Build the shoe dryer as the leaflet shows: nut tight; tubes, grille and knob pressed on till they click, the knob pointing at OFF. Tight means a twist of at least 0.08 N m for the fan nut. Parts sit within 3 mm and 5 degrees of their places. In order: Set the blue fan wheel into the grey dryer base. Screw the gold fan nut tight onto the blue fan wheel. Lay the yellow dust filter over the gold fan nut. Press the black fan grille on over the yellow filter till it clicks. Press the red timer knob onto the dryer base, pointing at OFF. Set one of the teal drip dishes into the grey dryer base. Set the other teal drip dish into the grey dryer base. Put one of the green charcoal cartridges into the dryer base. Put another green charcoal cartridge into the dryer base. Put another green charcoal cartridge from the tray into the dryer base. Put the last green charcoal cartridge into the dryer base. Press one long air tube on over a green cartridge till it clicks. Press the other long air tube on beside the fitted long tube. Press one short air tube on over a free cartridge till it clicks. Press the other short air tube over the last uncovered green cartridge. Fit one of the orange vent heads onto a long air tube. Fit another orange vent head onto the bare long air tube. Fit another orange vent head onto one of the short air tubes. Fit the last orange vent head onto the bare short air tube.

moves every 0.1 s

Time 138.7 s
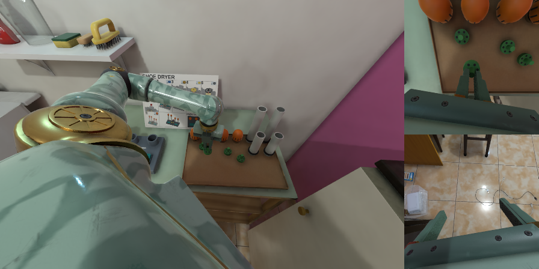C549 R525724099496580441403484485110e519614161 L507628344501600501597499474012e439558350 E550549

L448481494499494501500
L448482495500494501500
L447483495500494501500
L447484496499494500500
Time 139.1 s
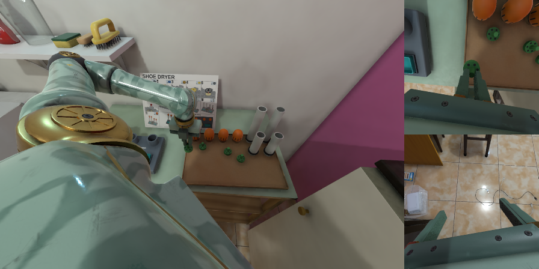C549 R525724099496580441403484485110e519614161 L485621342501600501598500482012e419546342 E550549

L447486497499494500500
L446487499500494501500e461466459
L446488500500494501500e465468455
L446490502500494500500e470471452
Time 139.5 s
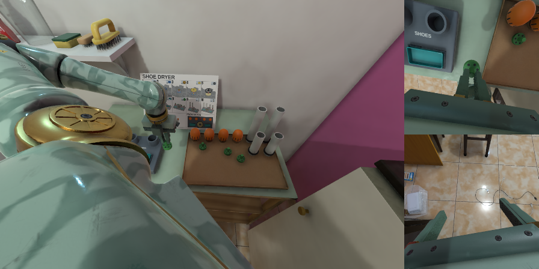C549 R525724099496580441403484485110e520614161 L463616342501600501600499491012e402531325 E550549

L446492504500494500500e475475452
L446493506500494500500e481480454
L446494506500494501500e485484458
L446495508500494501500e488489462
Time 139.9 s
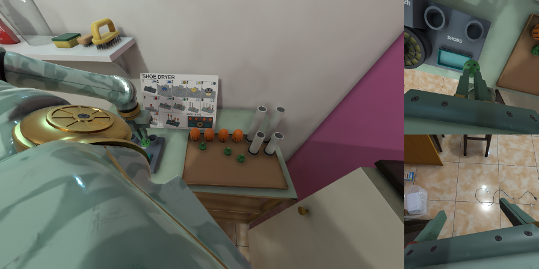C549 R525724099496580441403484485110e520614161 L440613344501600501600499500012e393522306 E550549

L447496509500494501500e491493467
L446498510500494501500e494497472
L446500511500494500500e495500477
L447501512500494500500e495504483
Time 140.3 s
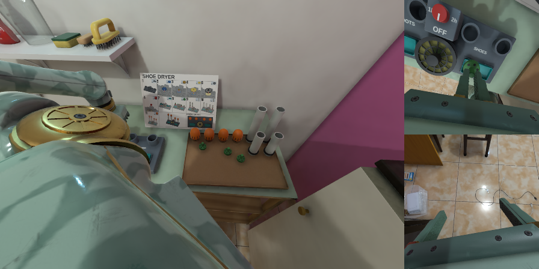C549 R525724099496580441403484485110e519614161 L418613348501600500600499508012e390520293 E550549

L447502513500495501500e496506490
L448503515500495501500e497508496
L448504516500495501500e497511499
L448505516501495501500e497514503
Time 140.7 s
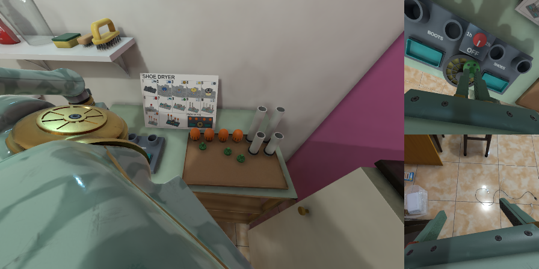C549 R525724099496580441403484485110e520614161 L396614354501600500599499516012e388524291 E550549

L448506517501495501500e498515508
L449507518500494501500e500516513
L449507519500494501500e501520517
L449508519500495501500e502523520
